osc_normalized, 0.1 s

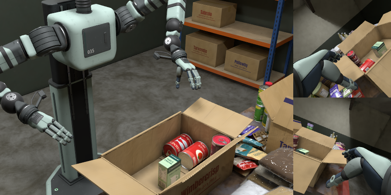R 443 -391 238, 47 47 -75, 88 -19 43, 81, tips 13 -10 103, 18 89 104, 3 90 105, -11 90 102. L 519 120 259, 30 -28 -91, -93 13 -35, 81, tips 12 10 103, 18 -89 104, 3 -89 105, -11 -90 102. Camera 1273 -862 879, -62 63 -48, 71 70 0

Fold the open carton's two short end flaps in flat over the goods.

[-0.001, -0.003, -0.089, -0.096, -0.005, 0.007, -1.00, 0.000, 0.000, 0.000, 0.000, 0.000, 0.000, 0.000, 0.000, 0.000, 0.000, 0.000, 0.000, -0.078, 0.128, -0.029, 0.050, -0.052, -0.060, -1.00, 0.000, 0.000, 0.000, 0.000, 0.000, 0.000, 0.000, 0.000, 0.000, 0.000, 0.000, 0.000]
